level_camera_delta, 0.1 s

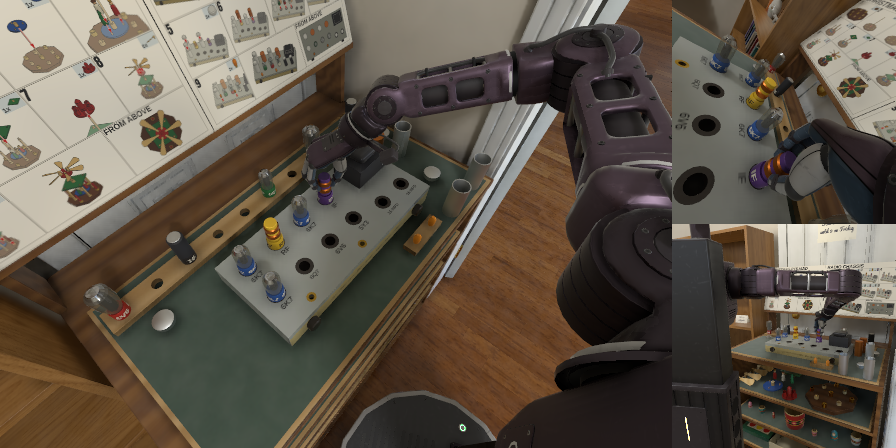R -26 508 442, -6 100 3, -98 -6 -17, 17, tips 12 24 104, 20 53 105, 5 53 105, -8 36 48, -18 34 44. Base. Camera 614, -1 83 56, 100 1 0

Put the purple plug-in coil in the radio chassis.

R500497501499500499485t501509498i499497499m500495498r500499502l500499502 B500500500
